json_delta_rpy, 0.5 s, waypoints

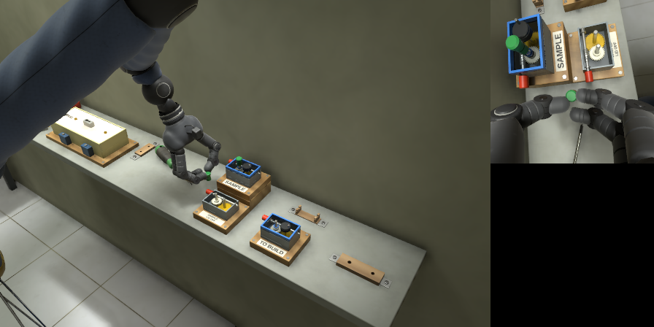R 632 -390 67, 12 -36 -93, -97 17 -19, 4, tips 0 -15 159, 15 14 160, -15 7 159. Base. Camera 0 -1021 758, 63 49 -60, 59 -81 -4

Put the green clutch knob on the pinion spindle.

{"arm": {"position": {"x": -45.9, "y": -59.6, "z": 37.8}, "rotation": {"roll": 1.3, "pitch": -0.1, "yaw": 20.2}, "grip": 0.00, "thumb": {"thumb_x": 0.0, "thumb_y": 5.5, "thumb_z": -3.0}, "index": {"index_x": 0.0, "index_y": -6.0, "index_z": -2.0}, "middle": {"middle_x": 0.0, "middle_y": -1.5, "middle_z": 0.0}}, "base": {"forward": 0.1, "left": 0.0, "turn_left": 0.0}}
